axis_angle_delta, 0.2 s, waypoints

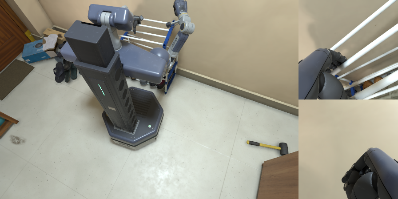R 562 -172 863, 73 41 -54, 48 26 84, 0, tips 22 44 81, 18 47 124, 6 43 75, -10 40 66, -23 38 60. L 534 110 652, -1 0 -100, -100 0 1, 80, tips 15 1 125, 21 -97 126, 4 -93 125, -12 -96 122, -28 -93 107. Base. Camera -506 -401 1586, 44 20 -88, 32 -94 -5

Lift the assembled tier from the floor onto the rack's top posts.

right position: -0.5 0.1 0.4; rotation: -0.20 -0.96 -0.18 0.4; thumb: 0.1 0.0 0.0; index: 0.0 0.1 0.1; middle: 0.0 0.0 0.0; ring: 0.0 0.0 0.0; little: 0.0 0.0 0.0
left position: -0.4 0.1 0.4; rotation: -0.18 -0.98 0.08 0.4; gripper: 6.5; thumb: 0.0 -2.7 0.0; index: 0.0 1.5 0.2; middle: 0.0 0.7 0.0; ring: 0.0 0.4 0.0; little: 0.0 0.0 0.0
base: -0.2 0.0 0.1
